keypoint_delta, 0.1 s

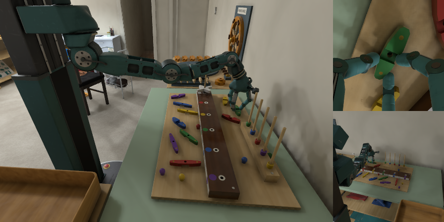R 337 444 782, -2 100 -3, -99 -1 15, 28, tips 0 -24 152, 18 11 152, -19 11 152. Base. Camera 476, -1 51 86, 100 1 0

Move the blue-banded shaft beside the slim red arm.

R500502500486500502515501498t500503499i500499500m500498499 B500500500
